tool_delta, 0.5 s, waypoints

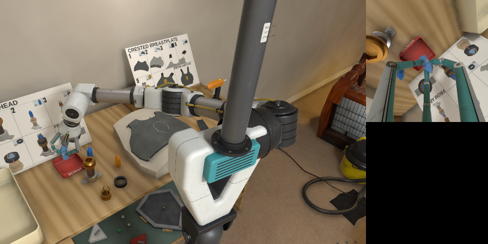R -441 890 943, -35 92 19, -81 -39 43, 21, tips 0 -18 199, 14 8 199, -14 7 199. Camera 1800, 4 60 80, 100 -7 0

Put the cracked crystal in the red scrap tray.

R501503528500498502485t500509498i485493495m515493495
